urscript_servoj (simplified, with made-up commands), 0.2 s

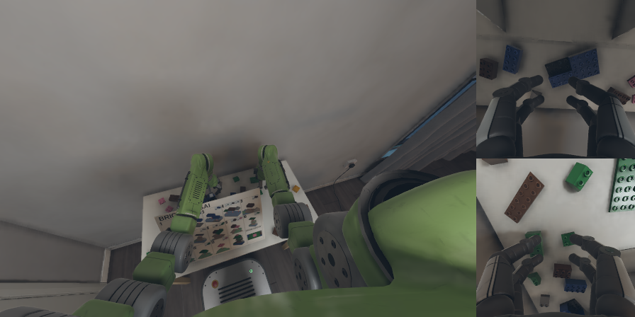R joints 10 -4 45 44 148 102 -32, 502 -274 70, 0 0 -100, -98 19 0, 44, tips 18 -30 146, 18 30 147, -18 30 146, -18 -30 147. L joints -24 13 20 62 141 116 78, 508 6 107, 0 1 -100, -4 100 1, 39, tips 18 27 147, 18 -28 147, -18 -27 147, -18 27 147. Torso joints 830. Base. Camera 105 -22 907, 57 -17 -81, -29 -96 0
right: servoj([0.1824, -0.0763, 0.7930, 0.7674, 2.5885, 1.7874, -0.5516])
right: rq_move(166)
right: set_thumb([0.018, -0.030, 0.146])
right: set_index([0.018, 0.030, 0.147])
right: set_middle([-0.018, 0.030, 0.146])
right: set_ring([-0.018, -0.030, 0.147])
left: servoj([-0.4266, 0.2201, 0.3527, 1.0803, 2.4580, 2.0242, 1.3572])
left: rq_move(176)
left: set_thumb([0.018, 0.027, 0.147])
left: set_index([0.018, -0.028, 0.147])
left: set_middle([-0.018, -0.027, 0.147])
left: set_ring([-0.018, 0.027, 0.147])
set_torso([0.830])
set_base([0.000, 0.000, 0.0000])

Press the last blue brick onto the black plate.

right: servoj([0.1823, -0.0733, 0.7911, 0.7654, 2.5894, 1.7864, -0.5511])
left: servoj([-0.5519, 0.2794, 0.3307, 1.0262, 2.4761, 1.9997, 1.3158])
set_base([0.000, 0.000, -0.0002])
